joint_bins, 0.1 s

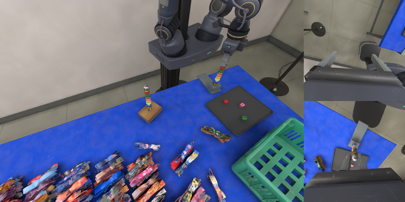R joints -29 21 -10 105 -17 63 8, 410 -125 187, -1 1 -100, -34 94 1, 22. L joints 11 7 -3 78 -19 90 -14, 406 400 323, 0 0 -100, 0 -100 0, 110. Torso joints 536. Base. Camera 698 -641 607, -54 25 -80, 51 86 -8

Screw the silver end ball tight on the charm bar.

121 129 120 128 131 127 165 29 128 128 128 128 128 128 128 255 128 128 128 128
